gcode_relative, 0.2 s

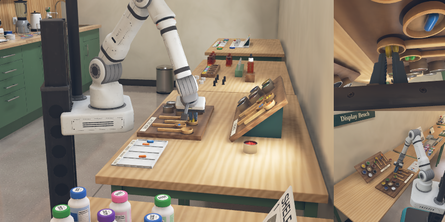R 404 -190 51, 25 65 -72, -94 35 -1, 9. Base. Camera 58 -1883 541, 13 96 -26, 99 -14 -1

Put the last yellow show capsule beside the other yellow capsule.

G91 G1 X0.8 Y1.5 Z-0.9 A0.0 B0.0 C0.0 S6.7
